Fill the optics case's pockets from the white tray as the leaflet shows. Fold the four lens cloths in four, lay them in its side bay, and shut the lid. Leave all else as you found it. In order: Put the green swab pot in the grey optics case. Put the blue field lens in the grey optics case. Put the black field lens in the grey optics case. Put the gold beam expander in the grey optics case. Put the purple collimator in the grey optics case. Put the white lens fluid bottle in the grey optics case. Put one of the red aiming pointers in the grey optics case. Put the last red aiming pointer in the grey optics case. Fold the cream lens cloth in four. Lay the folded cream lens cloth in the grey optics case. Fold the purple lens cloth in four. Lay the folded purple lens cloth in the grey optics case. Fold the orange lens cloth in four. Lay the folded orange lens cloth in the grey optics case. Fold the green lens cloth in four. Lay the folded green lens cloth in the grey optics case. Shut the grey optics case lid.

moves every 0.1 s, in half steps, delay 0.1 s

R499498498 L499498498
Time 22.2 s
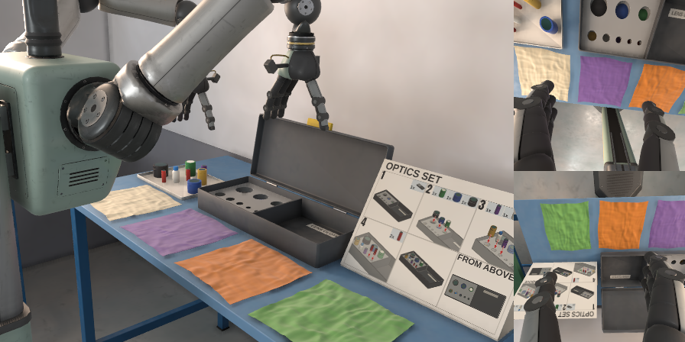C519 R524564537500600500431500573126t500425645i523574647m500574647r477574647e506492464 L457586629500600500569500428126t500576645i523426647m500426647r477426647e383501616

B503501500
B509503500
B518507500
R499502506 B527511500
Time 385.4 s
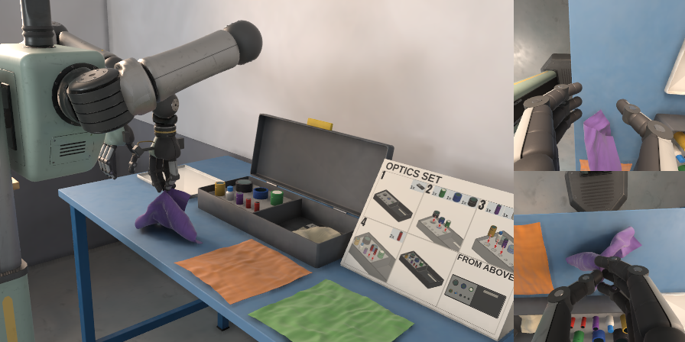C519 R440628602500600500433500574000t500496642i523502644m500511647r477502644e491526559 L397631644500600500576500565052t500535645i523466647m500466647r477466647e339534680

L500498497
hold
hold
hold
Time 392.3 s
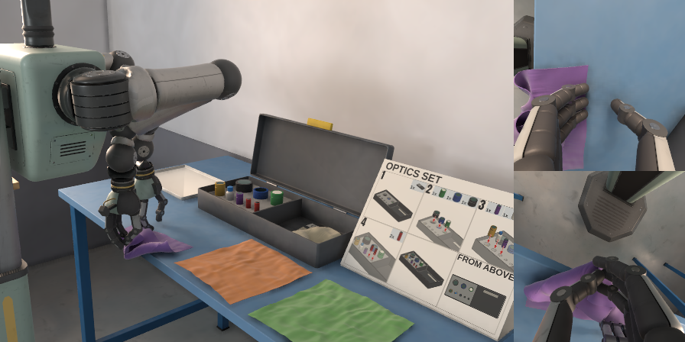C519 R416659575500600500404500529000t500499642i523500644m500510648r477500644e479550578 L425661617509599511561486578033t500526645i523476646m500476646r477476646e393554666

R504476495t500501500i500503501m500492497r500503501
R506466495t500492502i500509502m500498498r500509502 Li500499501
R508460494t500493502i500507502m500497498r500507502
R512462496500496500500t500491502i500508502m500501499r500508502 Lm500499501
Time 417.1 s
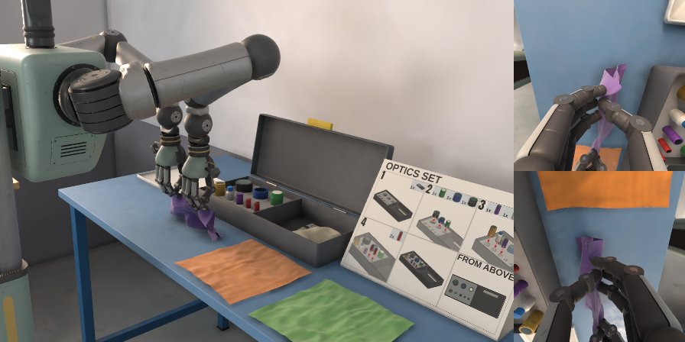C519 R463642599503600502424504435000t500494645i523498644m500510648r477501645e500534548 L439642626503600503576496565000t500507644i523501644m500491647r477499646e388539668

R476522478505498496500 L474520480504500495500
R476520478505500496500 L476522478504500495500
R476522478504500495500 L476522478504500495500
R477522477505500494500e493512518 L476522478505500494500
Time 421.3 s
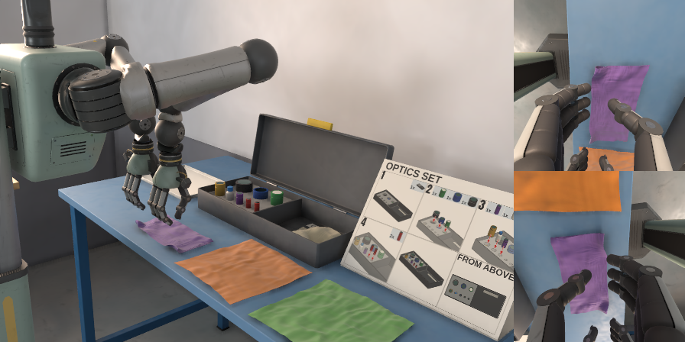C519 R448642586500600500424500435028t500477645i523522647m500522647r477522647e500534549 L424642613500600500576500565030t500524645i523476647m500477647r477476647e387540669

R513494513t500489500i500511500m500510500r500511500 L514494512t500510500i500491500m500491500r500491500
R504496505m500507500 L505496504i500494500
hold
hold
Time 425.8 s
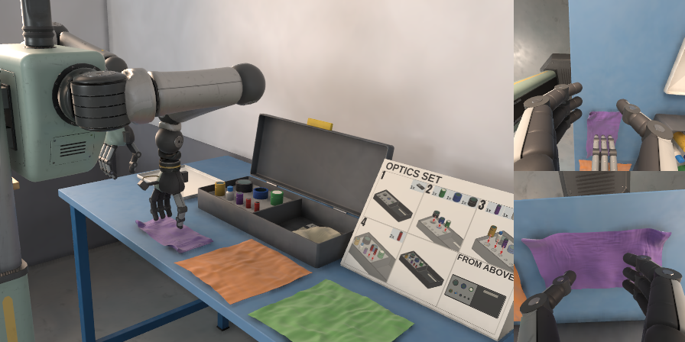C519 R442654604500600500434500575070t500455645i523543647m500543647r477543647e493551563 L397631644500600500576500565052t500536645i523466647m500466647r477466647e340534680

R501520494
R502520496
R500520497
R500518497
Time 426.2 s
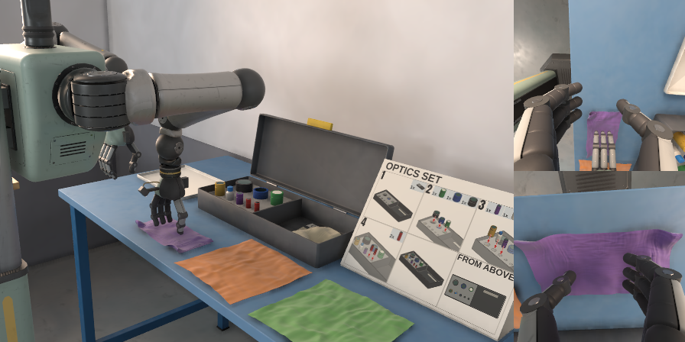C519 R443659604500600500434500575070t500455645i523543647m500543647r477543647e493555563 L397631644500600500576500565052t500536645i523466647m500466647r477466647e340534680

R500514497
R499510496
R499506496
Ri500501500r500501500
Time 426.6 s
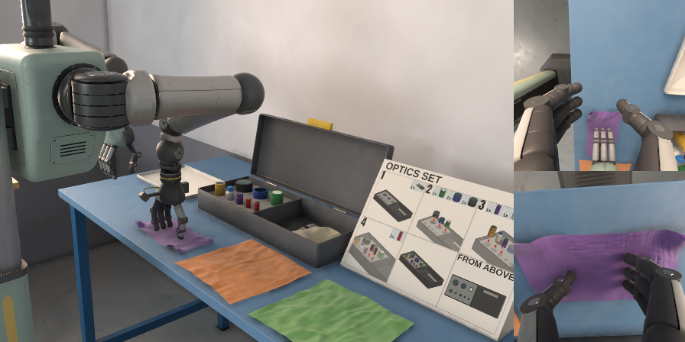C519 R443662604500600500434500575070t500455645i523543647m500543647r477543647e493556563 L397631644500600500576500565052t500536645i523466647m500466647r477466647e340534680

R500504497500502500500
Rm500501500
R500502497500500500500
Rt500501500i500499500m500498500r500498500
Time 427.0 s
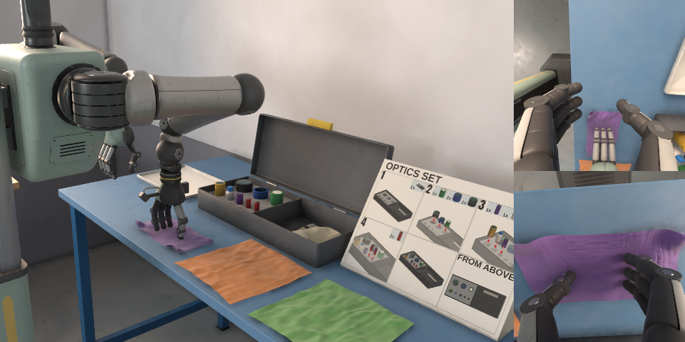C519 R443662604500600501434499575071t500455645i523544647m500544647r477544647e493557563 L397631644500600500576500565052t500536645i523466647m500466647r477466647e340534680

R501504494t500503500
R502504493t500508499i500496500m500496500r500496500
R504502492t500513499i500493500m500493500r500493500
R504502492t500513499i500492500m500493500r500493500
R504502492t500512498i500491499m500492499r500492499
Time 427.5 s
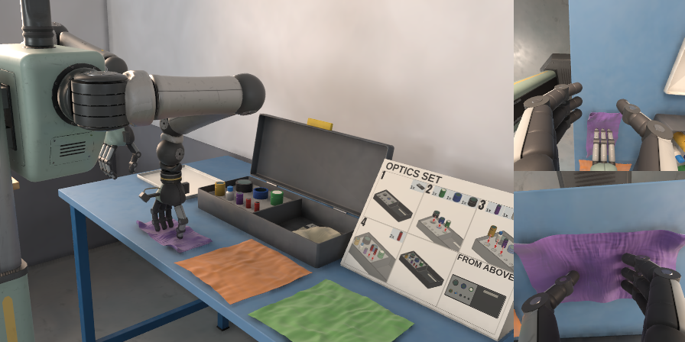C519 R443662603500600501434499575059t500462644i523540647m500539646r477540646e494557562 L397631644500600500576500565052t500536645i523466647m500466647r477466647e340534680

R504502492t500511498i500491499m500491499r500491499
R502502493t500507499i500492499
R502502493t500504500m500495500r500494500
R504502492t500501501m500496501
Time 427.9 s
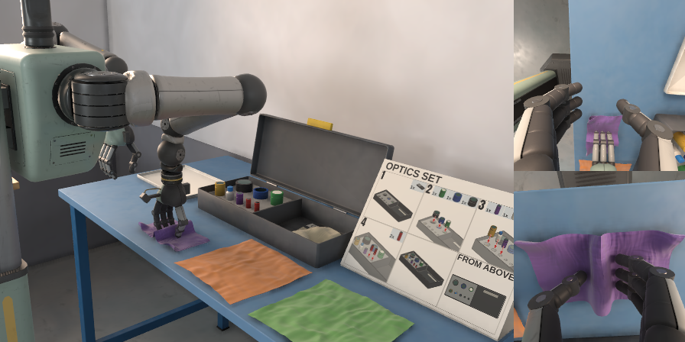C519 R444662602500600501434499575039t500473643i523530645m500530646r477531645e494557561 L397631644500600500576500565052t500536645i523466647m500466647r477466647e340534680

R504500492i500498501
R505502494t500498501i500499501m500499501r500499501
R505502494t500496502i500500501r500500501
R504502492i500499501r500500501
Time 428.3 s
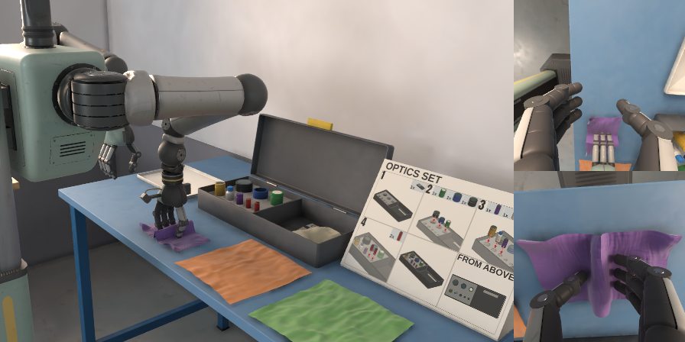C519 R445662602500600501434499575038t500473644i523529646m500529646r477529646e495556560 L397631644500600500576500565052t500536645i523466647m500466647r477466647e340534680

R504502492t500499501m500499500
R504504492i500499500
R504504492t500505499i500497499m500497499r500497499
R505504491t500509498i500495499m500495499r500494499
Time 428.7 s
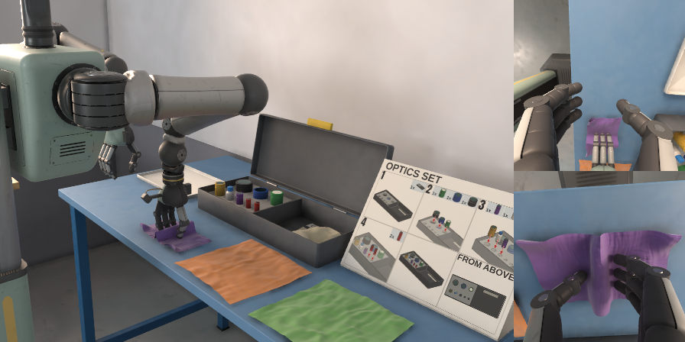C519 R445662601500600501434499575036t500474644i523528646m500528646r477529646e495556560 L397631644500600500576500565052t500536645i523466647m500466647r477466647e340534680

Rt500511497i500494499m500494499r500493499
R504502492i500494499m500494499r500494499
R504502492t500507498i500495499m500495499r500495499
R504500492t500505499i500495500m500495500r500495500
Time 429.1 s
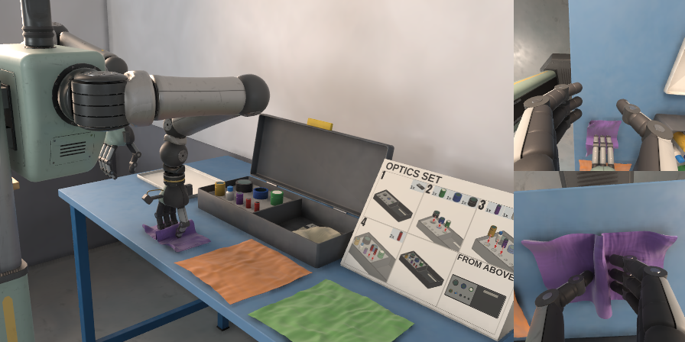C519 R446662600500600501434499575020t500484642i523522645m500522645r477522645e496557559 L397631644500600500576500565052t500536645i523466647m500466647r477466647e340534680

R502500493t500504500i500496500
R504500495t500504500i500496500m500497500r500497500
R505500494t500504500i500496500m500497500r500497500
Rt500504500m500496500r500496500
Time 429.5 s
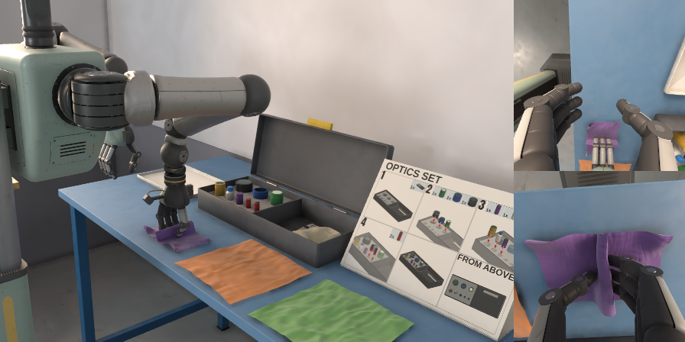C519 R447662599500600501434499575013t500488642i523518645m500518645r477518645e497556558 L397631644500600500576500565052t500536645i523466647m500466647r477466647e340534680

R504498495i500497500m500496500r500496500
R502498493t500504500i500497500m500496500r500496500
R502498493t500504499i500496499
R502498493t500504499m500497500r500497500
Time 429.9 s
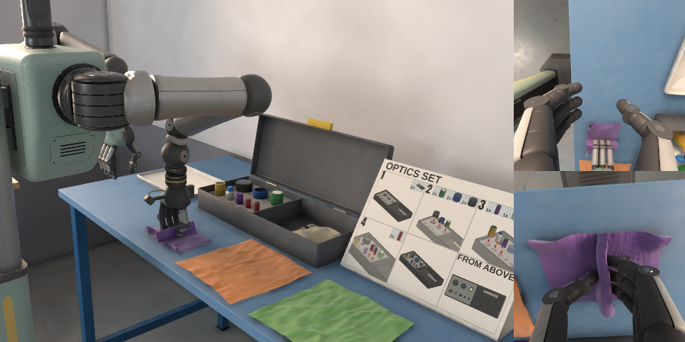C519 R447662598500600501434499575003t500492641i523514645m500513645r477514645e497556557 L397631644500600500576500565052t500536645i523466647m500466647r477466647e340534680

R504498495t500503499i500496499m500497499r500497499
R504498495t500503499i500497500m500497499r500497499
R502498493e498492501
R501498494r500498500e500494500
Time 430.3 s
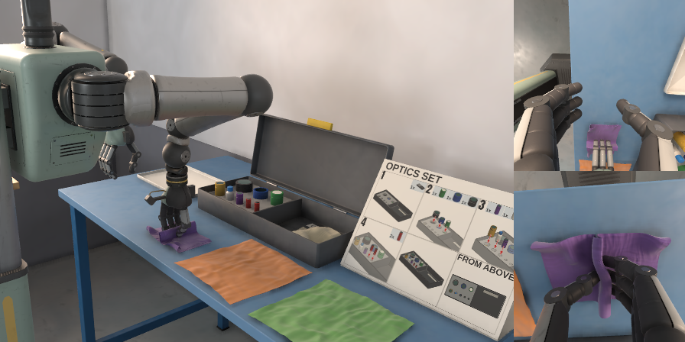C519 R448662598500600500434500575001t500494641i523511645m500512645r477511644e498555557 L397631644500600500576500565052t500536645i523466647m500466647r477466647e340534680

Ri500498500m500497499
Rt500503499r500498500
Rm500496500
hold
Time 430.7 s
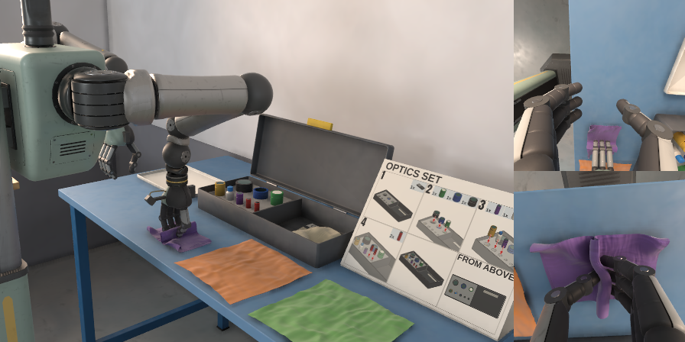C519 R448662598500600500434499575001t500494642i523509645m500512646r477509645e498555556 L397631644500600500576500565052t500536645i523466647m500466647r477466647e340534680

Rt500504499r500498500
Ri500498500m500495499
hold
Rr500498499
Rt500505498i500498499m500494498
R500496497i500498499
R500488497r500498500
R499480498
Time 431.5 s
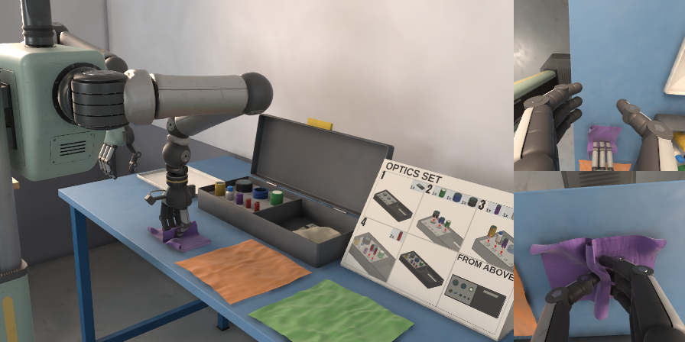C519 R448661597500600500434500575000t500494642i523508645m500512646r477509645e498555556 L397631644500600500576500565052t500536645i523466647m500466647r477466647e340534680

R499472498
R500466497
R500464497t500505498i500498500
R499462498
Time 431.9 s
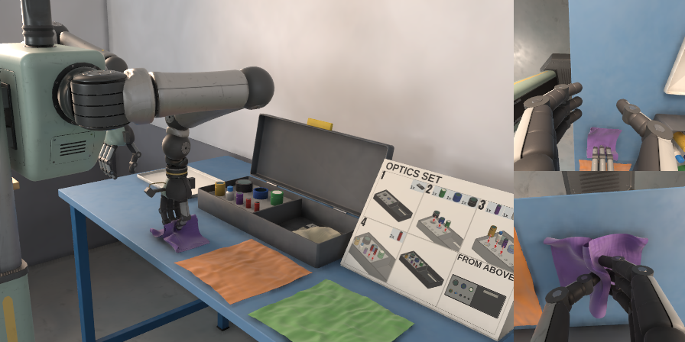C519 R448655597500600501434499575000t500494642i523508645m500512646r477508645e498552556 L397631644500600500576500565052t500536645i523466647m500466647r477466647e340534680

R499462498499502498500
R500462497t500506498
R503462498m500493498r500498500
R506460498e503464490
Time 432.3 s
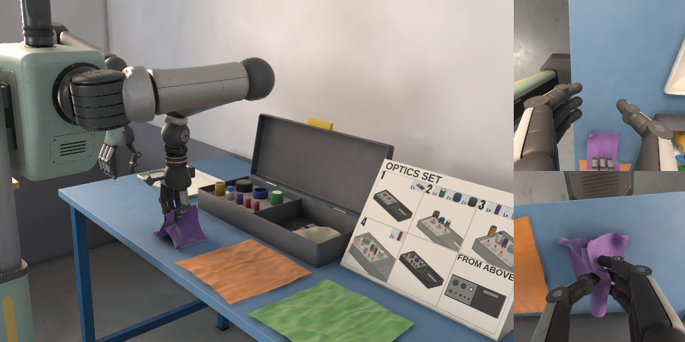C519 R448647598500600500435500576000t500494642i523507645m500512647r477508645e498546555 L397631644500600500576500565052t500536645i523466647m500466647r477466647e340534680

R512456496r500498499e500446487
R518454494i500498499m500492497r500498499e498444484
R519452495t500506497e501454479
R522452496e505464474
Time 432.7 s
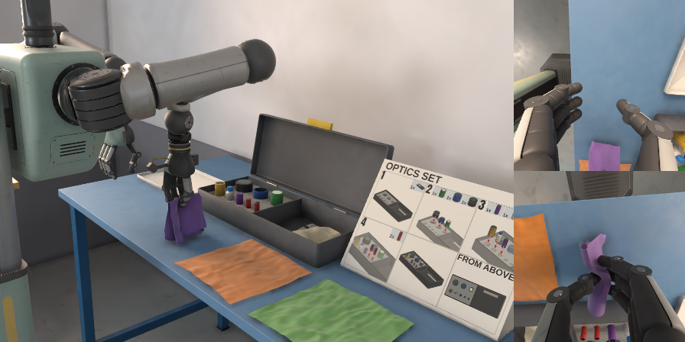C519 R452636597501600500435500576000t500495642i523506645m500513647r477507645e499534551 L397631644500600500576500565052t500536645i523466647m500466647r477466647e340534680

R524452494i500499500
R528454494
R540462489
R552472485e507466457
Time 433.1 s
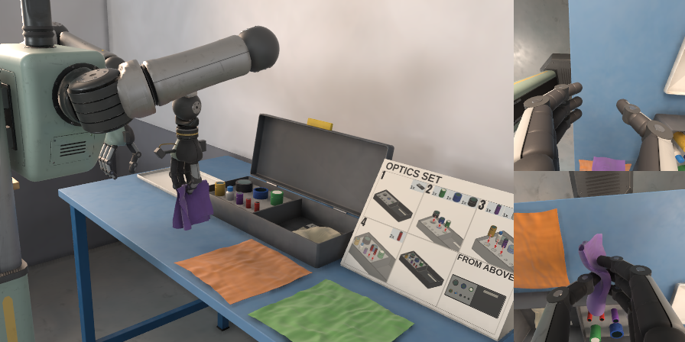C519 R458626596500600500435500576000t500495642i523506645m500513647r477507645e501528543 L397631644500600500576500565052t500536645i523466647m500466647r477466647e340534680

R563478484e505462454
R571480483e508478451
R569484482e512492450
R571484481
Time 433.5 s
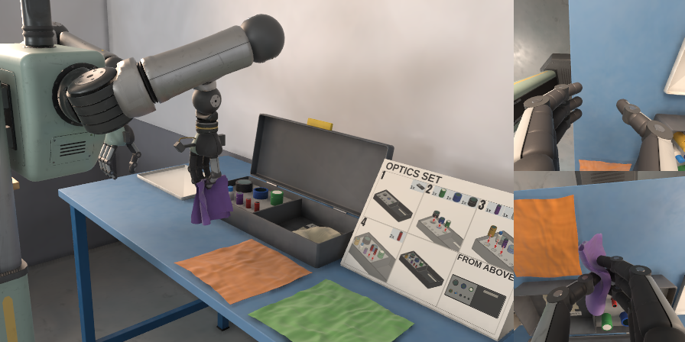C519 R471623593500600500435500576000t500495642i523506645m500513647r477507645e502522534 L397631644500600500576500565052t500536645i523466647m500466647r477466647e340534680

R571484481
R571484481
R569484482
R569484482
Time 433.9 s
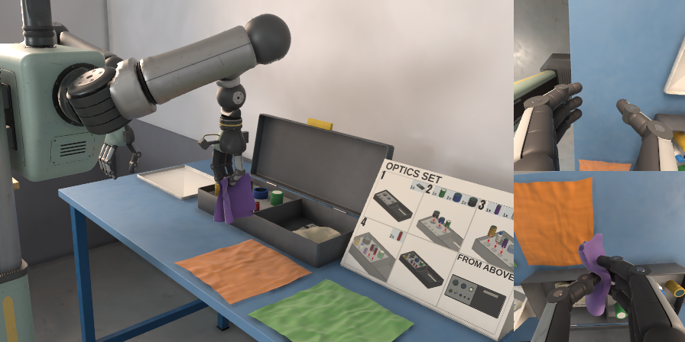C519 R487619589500600500435500576000t500495642i523506645m500513647r477507645e505522523 L398631644500600500576500565052t500536645i523466647m500466647r477466647e340534680

R571484483499500498500
R572484482e500494480
R570488486e499494486
R573492489e501500492
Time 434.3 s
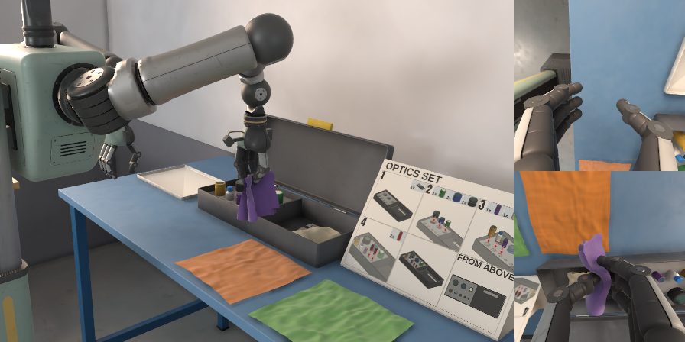C519 R505616585500600500435500576000t500495642i523506645m500513647r477507645e505521515 L398631644500600500576500565052t500536645i523466647m500466647r477466647e340534680

R574498494e501504502
R575502495e502506509
R573502499e501506514
R573502499e501506517
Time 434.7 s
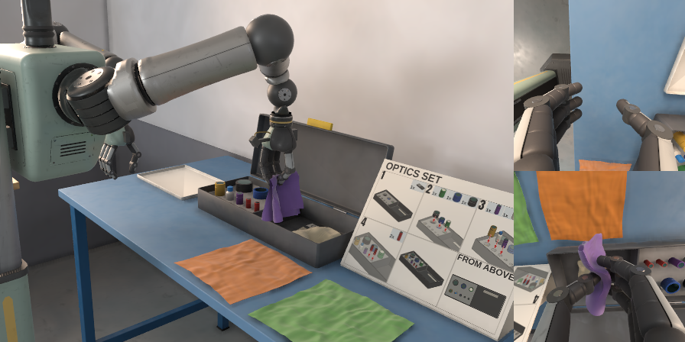C519 R522616584500600500435500576000t500495642i523506645m500513647r477507645e506522516 L398631644500600500576500565052t500536645i523466647m500466647r477466647e340534680

R573502497
R570502496
R569504497
R562510498
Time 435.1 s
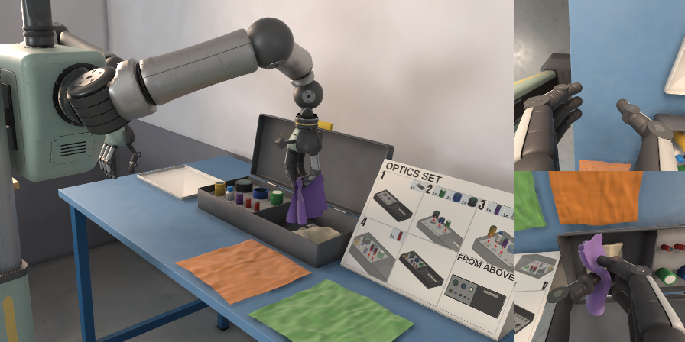C519 R538617584500600500435500576000t500495642i523506645m500513647r477507645e506524520 L398631644500600500576500565052t500536645i523466647m500466647r477466647e340534680

R550520499
R537528499
R526536498
R517538499
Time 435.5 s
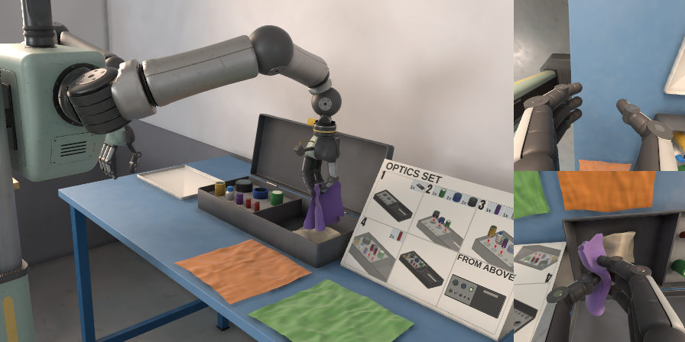C519 R547623584500600500435500576000t500495642i523506645m500513647r477507645e506529525 L398631644500600500576500565052t500536645i523466647m500466647r477466647e340534680

R512530499
R507518499
hold
R499500498
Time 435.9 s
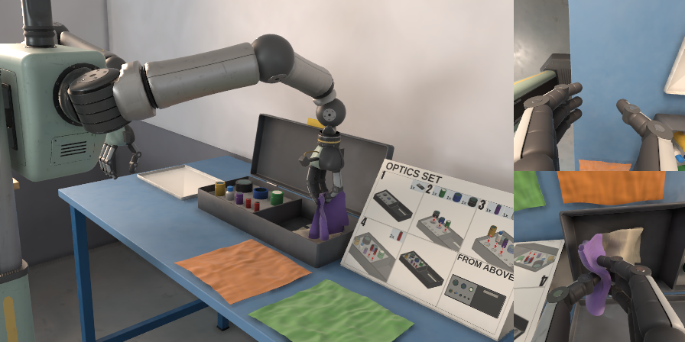C519 R550628584500600500435500576000t500495642i523506645m500513647r477507645e507532527 L398631644500600500576500565052t500536645i523466647m500466647r477466647e340534680

R498498497
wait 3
R497498500
hold
hold
R496498498
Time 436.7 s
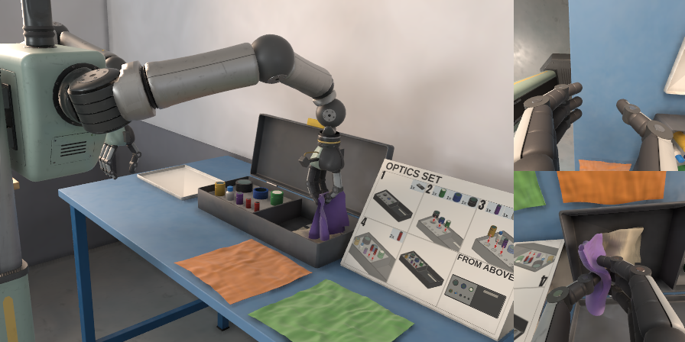C519 R550628584500600500435500576000t500495642i523506645m500513647r477507645e507532527 L398631644500600500576500565052t500536645i523466647m500466647r477466647e340534680

hold
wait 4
R496504501
R494512505
R491518507
